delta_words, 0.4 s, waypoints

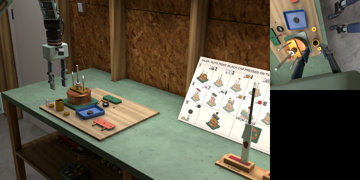R -353 505 1399, -1 100 0, -71 0 -71, 48. Base. Camera 650, 0 36 93, 100 0 0

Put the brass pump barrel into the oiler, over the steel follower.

R left 2 down 35 near 1 tipaway 0 B500500500
